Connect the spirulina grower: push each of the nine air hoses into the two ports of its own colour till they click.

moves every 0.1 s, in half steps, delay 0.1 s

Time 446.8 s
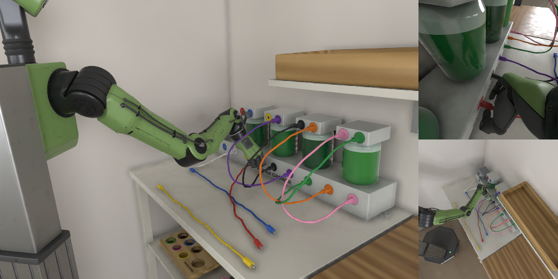C517 R534619547518586548553533422014t517526607i517567608m506543574r490541565e474581481

R484468487496500498500
R475472487496498498500
R465480490496496500500
R451490494497494501500
R440498497499490502500
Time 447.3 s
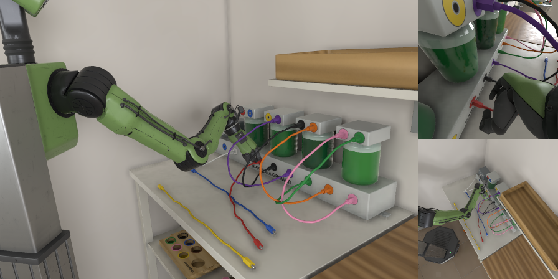C517 R528613544518587546555530422014t517526607i517568608m506543574r490540566e474583478

R434504496499488502500
R433508493498486504500
R432508483497484501500
R432506479498480499500
R427502479499472497500
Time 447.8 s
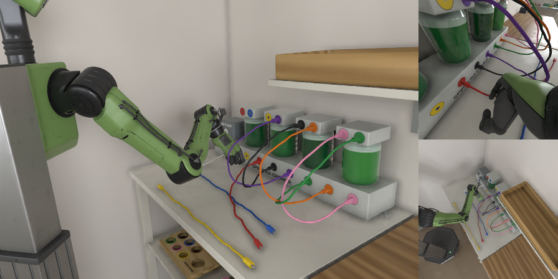C517 R510614541512588546564529429014t517526607i517568608m506543574r490540566e469590471

R426498480500466496500
R429492484501460494500
R434490487499454493500
R447490489495448488500
R460494490490444485500
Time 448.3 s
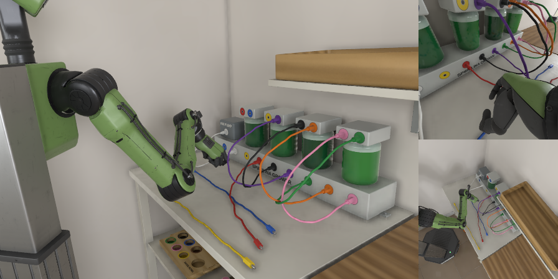C517 R492613536500588548587524457014t517526607i517568608m506543574r490540566e464598459

R469500494486444483500
R473508499485442482500
R476518503483440481500
R477524505483440481500
R475526509483444481500
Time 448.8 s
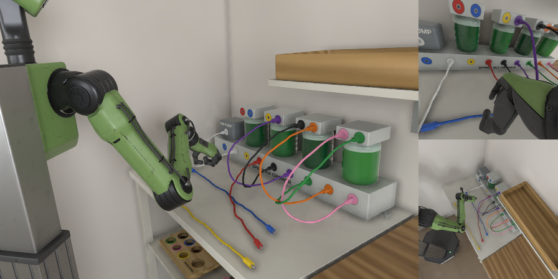C517 R484615534492594533600506506014t517526607i517568608m506543574r490540566e462600449

R476526510485446482500
R481522510488456484500
R485516507491468488500
R491510504495482493500
hold
